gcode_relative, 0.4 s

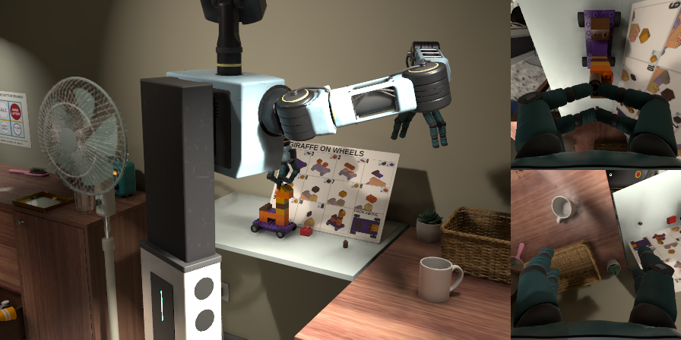R 491 -256 388, 0 0 -100, 0 100 0, 112, tips 19 -66 131, 19 66 131, -19 66 131, -19 -66 131. L 411 182 168, 3 -11 -99, 95 31 0, 5, tips 19 10 110, 19 -12 110, -19 -5 108, -19 6 108. Base. Camera -842 -1188 721, 61 75 -26, 77 -64 0

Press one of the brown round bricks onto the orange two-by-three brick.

T2 G91 G1 X-0.3 Y-0.1 Z-5.1 A0.0 B0.0 C0.0 S0.0
